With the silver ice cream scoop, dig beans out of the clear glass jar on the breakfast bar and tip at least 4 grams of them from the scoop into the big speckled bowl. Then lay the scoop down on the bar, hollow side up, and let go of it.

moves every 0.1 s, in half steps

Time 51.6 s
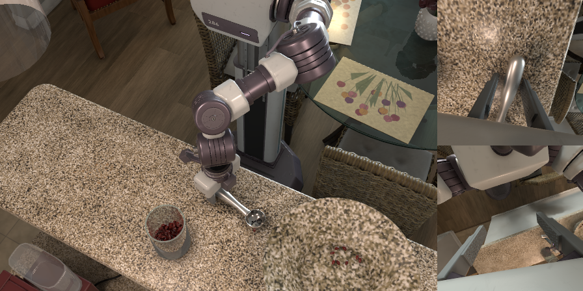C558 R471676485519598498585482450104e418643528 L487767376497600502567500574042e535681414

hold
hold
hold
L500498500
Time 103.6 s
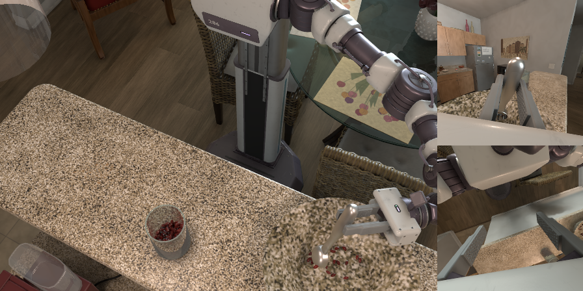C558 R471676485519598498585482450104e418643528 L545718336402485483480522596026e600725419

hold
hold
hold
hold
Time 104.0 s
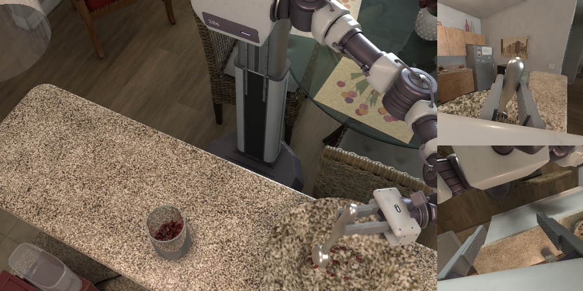C558 R471676485519598498585482450104e418643528 L545718336402485483480522596026e600725419

hold
hold
hold
hold
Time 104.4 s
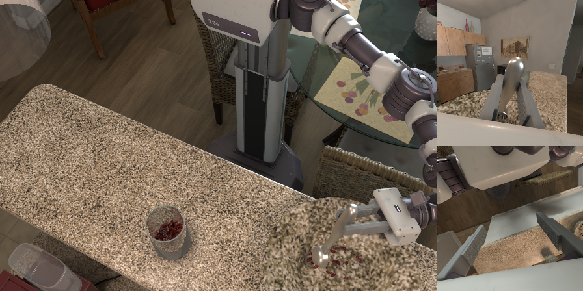C558 R471676485519598498585482450104e418643528 L545718336402485483480522596026e600725419

hold
hold
hold
hold
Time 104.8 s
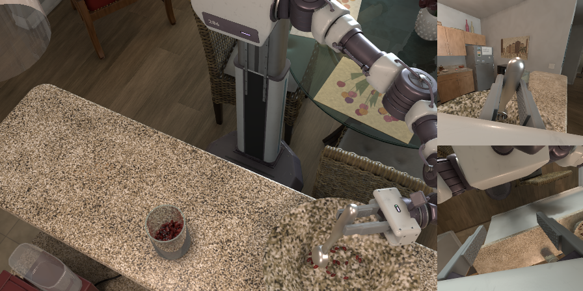C558 R471676485519598498585482450104e418643528 L545718336402485483480522596026e600725419

hold
hold
hold
hold
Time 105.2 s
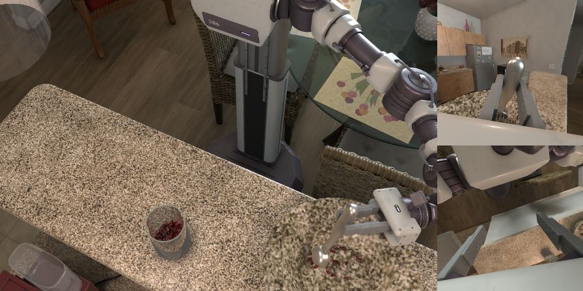C558 R471676485519598498585482450104e418643528 L545718336402485483480522596026e600725419

hold
hold
hold
hold
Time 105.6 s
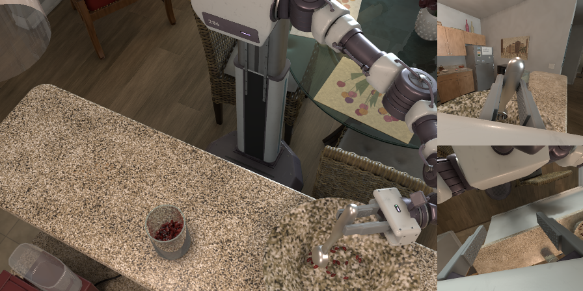C558 R471676485519598498585482450104e418643528 L545718336402485483480522596026e600725419

hold
hold
hold
hold
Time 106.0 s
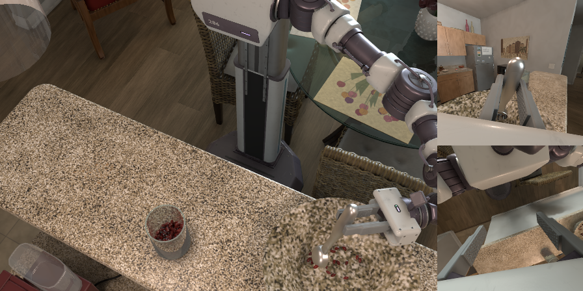C558 R471676485519598498585482450104e418643528 L545718336402485483480522596026e600725419

hold
hold
hold
hold
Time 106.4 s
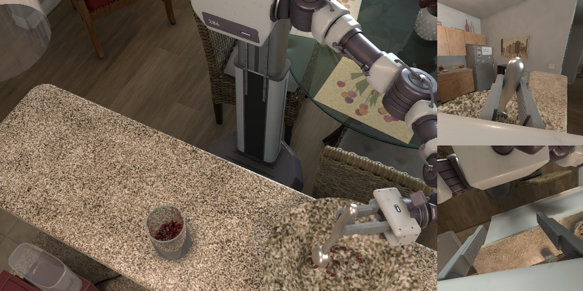C558 R471676485519598498585482450104e418643528 L545718336402485483480522596026e600725419

hold
hold
hold
hold
